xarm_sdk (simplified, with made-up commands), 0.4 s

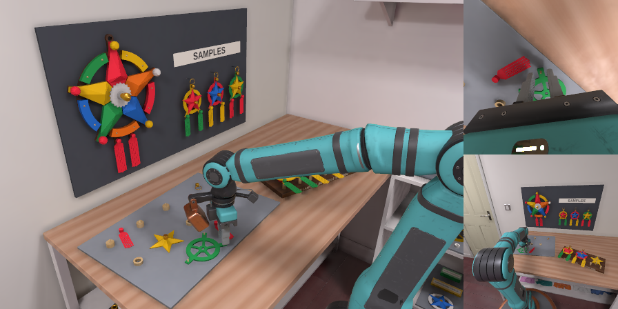R 435 -27 39, 0 0 -100, -66 75 0, 26. Camera 85 719 708, 36 -82 -44, -92 -39 -1
arm.set_servo_cartesian([435.0, -27.3, 38.5, -179.8, 0.0, -138.6])
arm.set_gripper_position(197)

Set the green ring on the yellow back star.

arm.set_servo_cartesian([436.2, -27.6, 19.6, -179.8, 0.0, -138.6])
